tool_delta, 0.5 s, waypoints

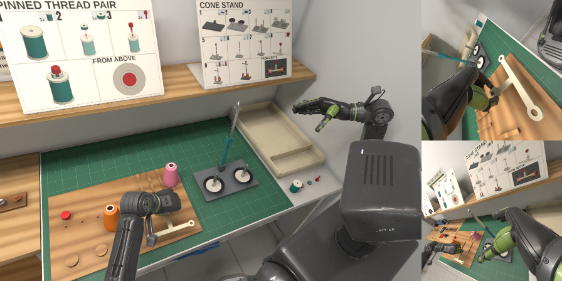R 395 498 656, -83 42 -38, -42 0 91, 96, tips 15 -12 123, 21 106 124, 4 106 125, -13 107 122, -28 104 102. L -43 807 447, -15 94 31, -91 -1 -41, 8, tips 15 -29 124, 16 -60 125, 7 -44 63, -10 -42 57, -22 -41 52. Base. Camera 1681, 10 70 71, 99 -14 0

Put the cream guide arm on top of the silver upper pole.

R499501500t500500500i500500500m500500500r500500500l500500500 L436448426502502509492t502481494i503518493m500499499r500500500l500500500 B500500500
